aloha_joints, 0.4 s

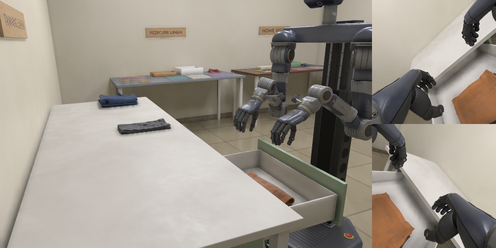R joints -7 3 -16 119 -12 -74 11, 452 -86 897, 21 -2 -98, 96 17 20, 52, tips 15 13 124, 21 81 125, 4 80 125, -13 81 122, -27 83 109. L joints 29 4 -41 118 4 -73 -4, 464 118 898, 20 -2 -98, -94 28 -20, 53, tips 15 -13 124, 21 -81 125, 4 -81 125, -12 -81 121, -27 -83 109. Torso joints 584. Base. Camera 1377 805 1301, -53 -80 -28, -83 56 -3
[0.506, 0.077, -0.709, 2.068, 0.072, -1.277, -0.067, 0.55, 0.015, -0.013, 0.124, 0.021, -0.081, 0.125, 0.004, -0.081, 0.125, -0.012, -0.081, 0.121, -0.027, -0.083, 0.109, -0.125, 0.049, -0.284, 2.075, -0.217, -1.297, 0.191, 0.55, 0.015, 0.013, 0.124, 0.021, 0.081, 0.125, 0.004, 0.080, 0.125, -0.013, 0.081, 0.122, -0.027, 0.083, 0.109, 0.584, 0.000, 0.000, 0.000]

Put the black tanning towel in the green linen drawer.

[0.500, 0.078, -0.713, 2.069, 0.063, -1.279, -0.058, 0.55, 0.015, -0.013, 0.124, 0.021, -0.081, 0.125, 0.004, -0.081, 0.125, -0.012, -0.081, 0.121, -0.027, -0.083, 0.109, -0.120, 0.042, -0.279, 2.080, -0.210, -1.293, 0.184, 0.54, 0.015, 0.013, 0.124, 0.021, 0.081, 0.125, 0.004, 0.081, 0.124, -0.013, 0.081, 0.122, -0.028, 0.082, 0.110, 0.584, -0.005, -0.028, 0.031]
